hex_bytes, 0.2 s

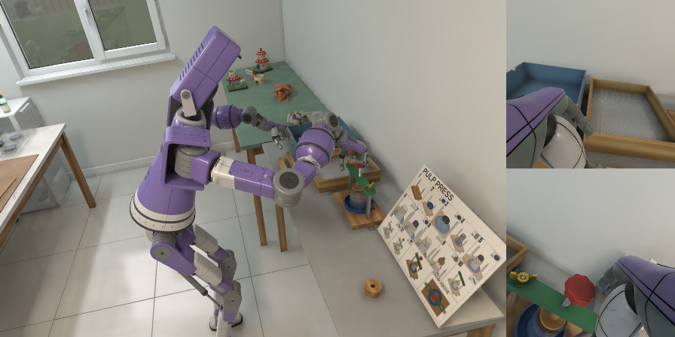R 278 767 1153, 0 100 -1, 100 0 8, 47, tips 15 6 125, 14 92 125, 6 44 74, -10 41 66. L 50 856 1527, 31 77 -56, -87 0 -49, 27, tips 15 -18 124, 15 -76 126, 6 -43 74, -10 -40 66. Base. Camera 998, -7 54 84, 99 12 0

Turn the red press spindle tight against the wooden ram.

8157778057F481D7938EC8008008007FA7E47F3800800800800800800800800800800800800B94800800800800800800800800800800800800800800800
